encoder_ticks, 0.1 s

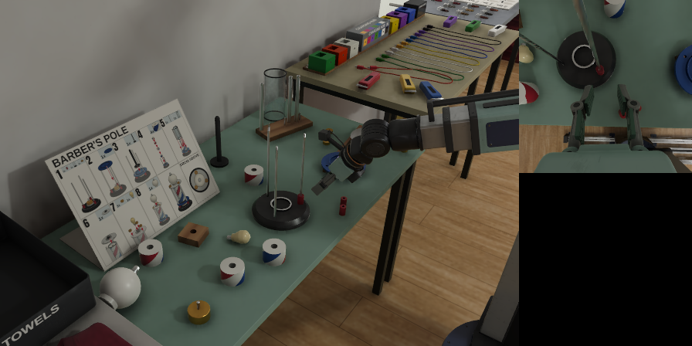R joints 69 73 33 33 -17 -42 29, 235 -598 104, 1 -56 -83, -100 -3 0, 40. Torso joints 695. Base. Camera 1225 -81 893, -67 -49 -56, -59 80 0
2832,2880,33,33,1860,1574,2374,40,695,0,0,2048

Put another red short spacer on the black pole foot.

2794,2881,34,34,1742,1504,2617,40,695,0,0,2048
